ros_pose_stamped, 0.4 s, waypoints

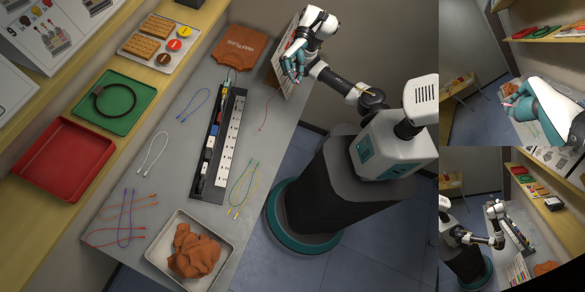R 365 -191 594, -19 82 -55, 97 23 0, 0, tips 16 38 125, 16 56 126, 7 44 67, -10 42 59, -21 41 53. Base. Camera 687 436 1352, -5 -45 -89, -100 6 2
pose: {position: {x: 0.3648, y: -0.1912, z: 0.5936}, orientation: {x: -0.547, y: -0.689, z: -0.296, w: 0.373}}
gripper: {position: 0.0000}
thumb: {thumb_x: 0.0165, thumb_y: 0.0376, thumb_z: 0.1249}
index: {index_x: 0.0160, index_y: 0.0555, index_z: 0.1258}
middle: {middle_x: 0.0067, middle_y: 0.0439, middle_z: 0.0670}
ring: {ring_x: -0.0099, ring_y: 0.0421, ring_z: 0.0589}
little: {little_x: -0.0212, little_y: 0.0405, little_z: 0.0533}
base: {forward: 0.0000, left: 0.0000, turn_left: 0.000}

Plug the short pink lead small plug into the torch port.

pose: {position: {x: 0.3364, y: -0.1456, z: 0.5852}, orientation: {x: -0.523, y: -0.762, z: -0.213, w: 0.317}}
gripper: {position: 0.0006}
thumb: {thumb_x: 0.0174, thumb_y: 0.0488, thumb_z: 0.1216}
index: {index_x: 0.0181, index_y: 0.0432, index_z: 0.1217}
middle: {middle_x: 0.0067, middle_y: 0.0439, middle_z: 0.0639}
ring: {ring_x: -0.0099, ring_y: 0.0431, ring_z: 0.0569}
little: {little_x: -0.0213, little_y: 0.0415, little_z: 0.0512}
base: {forward: 0.0001, left: 0.0001, turn_left: 0.000}
